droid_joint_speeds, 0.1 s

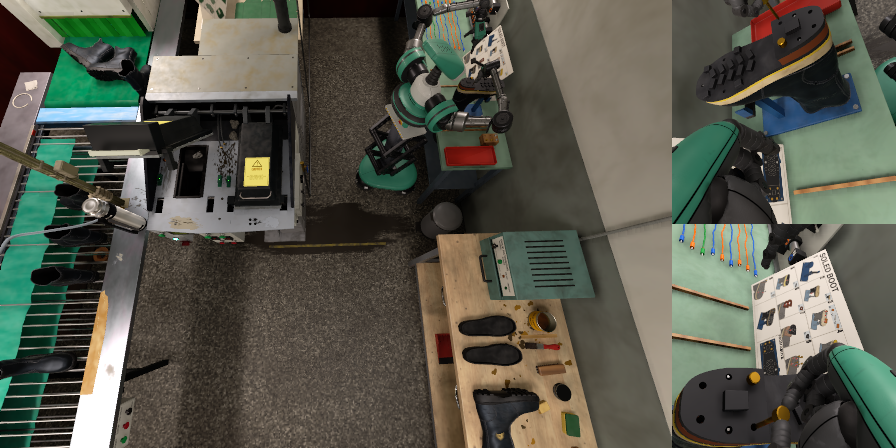R joints 132 46 -94 123 97 -66 41, 405 -23 1114, 0 0 -100, 77 64 0, 3, tips 18 34 106, 18 58 108, 7 44 67, -10 41 60, -22 41 54. L joints 126 53 -96 84 124 -94 -53, 492 241 1125, -1 24 -97, -2 97 24, 71, tips 15 12 123, 15 -104 124, 6 -43 74, -10 -40 66, -21 -39 59. Torso joints 228. Base. Camera -929 -908 2448, 11 25 -96, 93 -38 1

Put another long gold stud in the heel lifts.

[-0.03, 0.13, -0.02, 0.13, -0.14, 0.11, 0.05, 1.00, 0.000, 0.000, 0.000, 0.000, 0.000, 0.000, 0.000, 0.000, 0.000, 0.000, 0.000, 0.000, 0.000, 0.000, 0.000, 0.00, 0.00, 0.00, 0.00, 0.00, 0.00, 0.01, 0.26, 0.000, 0.000, 0.000, 0.000, 0.000, 0.000, 0.000, 0.000, 0.000, 0.000, 0.000, 0.000, 0.000, 0.000, 0.000, 0.000, 0.000, 0.000, 0.00]
